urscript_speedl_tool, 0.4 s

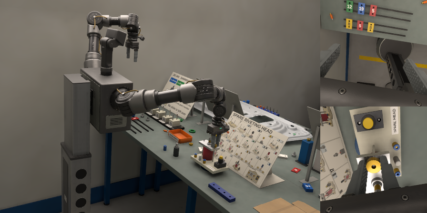R 362 816 1847, 0 100 0, -81 0 -59, 23. L -157 499 2482, 0 100 0, 47 0 -88, 110. Base. Camera 961, 2 32 95, 100 -7 0

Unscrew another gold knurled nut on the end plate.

speedl(in_tool([-0.001, 0.000, 0.000, 0.00, 0.01, -2.12]), a=5) # right
rq_move(213) # right
speedl(in_tool([0.000, 0.000, 0.000, 0.00, 0.00, 0.00]), a=5) # left
rq_move(0) # left
set_base([0.000, 0.000, 0.000])
